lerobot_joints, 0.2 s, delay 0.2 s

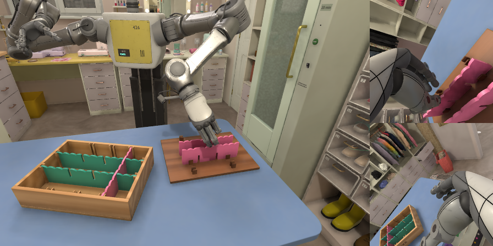R joints 31 69 9 143 -116 85 -52, 488 -212 346, 50 75 -42, 76 -62 -20, 104, tips 9 -10 133, 25 112 135, 7 113 135, -11 113 131. L joints 88 69 -113 104 48 -73 83, 682 454 98, -17 44 -88, -93 -37 0, 14, tips 16 -35 134, 25 -66 136, 6 -65 135, -11 -43 71. Torso joints 719. Base. Camera 1222 444 454, -87 -12 -49, -14 99 1
{"right_j1.pos": 31.1, "right_j2.pos": 69.2, "right_j3.pos": 9.3, "right_j4.pos": 143.0, "right_j5.pos": -116.2, "right_j6.pos": 84.7, "right_j7.pos": -51.6, "right_grip.pos": 100, "right_thumb_x.pos": 8.8, "right_thumb_y.pos": -10.0, "right_thumb_z.pos": 133.1, "right_index_x.pos": 24.9, "right_index_y.pos": 112.3, "right_index_z.pos": 134.9, "right_middle_x.pos": 6.5, "right_middle_y.pos": 112.7, "right_middle_z.pos": 135.3, "right_ring_x.pos": -11.4, "right_ring_y.pos": 113.1, "right_ring_z.pos": 131.3, "left_j1.pos": 88.4, "left_j2.pos": 68.6, "left_j3.pos": -112.5, "left_j4.pos": 104.0, "left_j5.pos": 48.1, "left_j6.pos": -72.7, "left_j7.pos": 82.8, "left_grip.pos": 14, "left_thumb_x.pos": 16.1, "left_thumb_y.pos": -35.3, "left_thumb_z.pos": 134.0, "left_index_x.pos": 25.3, "left_index_y.pos": -65.8, "left_index_z.pos": 135.5, "left_middle_x.pos": 6.4, "left_middle_y.pos": -65.4, "left_middle_z.pos": 135.2, "left_ring_x.pos": -10.7, "left_ring_y.pos": -43.4, "left_ring_z.pos": 71.1, "t1.pos": 718.7, "forward.pos": 0.0, "left.pos": 0.0, "turn_left.pos": 0.0}

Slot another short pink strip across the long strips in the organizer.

{"right_j1.pos": 31.1, "right_j2.pos": 69.2, "right_j3.pos": 9.3, "right_j4.pos": 143.0, "right_j5.pos": -116.2, "right_j6.pos": 84.7, "right_j7.pos": -51.6, "right_grip.pos": 100, "right_thumb_x.pos": 8.8, "right_thumb_y.pos": -9.9, "right_thumb_z.pos": 133.1, "right_index_x.pos": 24.9, "right_index_y.pos": 112.2, "right_index_z.pos": 134.9, "right_middle_x.pos": 6.5, "right_middle_y.pos": 112.7, "right_middle_z.pos": 135.4, "right_ring_x.pos": -11.4, "right_ring_y.pos": 113.1, "right_ring_z.pos": 131.4, "left_j1.pos": 85.8, "left_j2.pos": 67.4, "left_j3.pos": -112.3, "left_j4.pos": 102.8, "left_j5.pos": 46.6, "left_j6.pos": -71.5, "left_j7.pos": 84.4, "left_grip.pos": 14, "left_thumb_x.pos": 16.4, "left_thumb_y.pos": -35.4, "left_thumb_z.pos": 134.0, "left_index_x.pos": 25.3, "left_index_y.pos": -65.8, "left_index_z.pos": 135.5, "left_middle_x.pos": 6.4, "left_middle_y.pos": -65.4, "left_middle_z.pos": 135.2, "left_ring_x.pos": -10.7, "left_ring_y.pos": -43.8, "left_ring_z.pos": 71.4, "t1.pos": 718.7, "forward.pos": 0.0, "left.pos": 0.0, "turn_left.pos": 0.0}
